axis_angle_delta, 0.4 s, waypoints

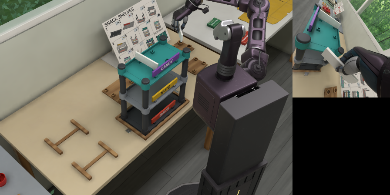R 524 -134 368, 1 1 -100, 24 97 1, 4, tips 13 32 105, 18 49 106, 3 48 105, -11 44 102, -23 44 92. Base. Camera -671 757 1405, 60 -36 -71, -50 -86 1

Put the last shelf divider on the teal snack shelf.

position: -5.6 11.0 2.0; rotation: 0.01 0.00 1.00 26.8; gripper: 0.0; thumb: -0.1 1.4 -0.5; index: -0.1 -0.8 -0.3; middle: 0.0 -0.1 0.0; ring: 0.1 -0.3 -0.1; little: 0.0 0.0 0.0
base: 0.0 0.0 0.0
